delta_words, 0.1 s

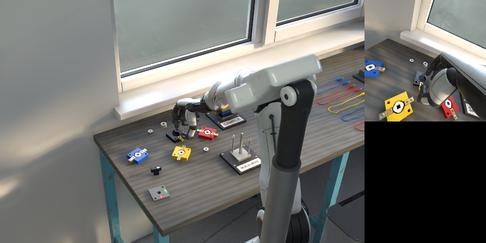R -7 1097 1439, -26 96 -8, -47 -5 88, 21, tips 24 37 155, 24 97 157, 9 62 105, -14 57 94, -30 55 85. Base. Camera 1128, 0 59 81, 100 0 0

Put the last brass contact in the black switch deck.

R up 12 away 16 cw 9 tipright 1 open 1t500500500i499500500m500500500r500500499l500500500 B500500500
